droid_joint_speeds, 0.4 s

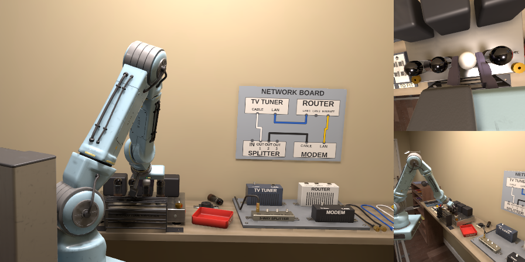R joints 22 27 38 136 6 -19 -20, 512 121 137, 57 34 -74, 51 -86 0, 27. Torso joints 551. Base. Camera -660 -702 546, 88 46 -15, 47 -88 3

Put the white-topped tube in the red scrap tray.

[0.07, -0.09, 0.07, -0.03, -0.05, 0.13, 0.02, 1.00, 0.000, 0.000, 0.000, 0.000]
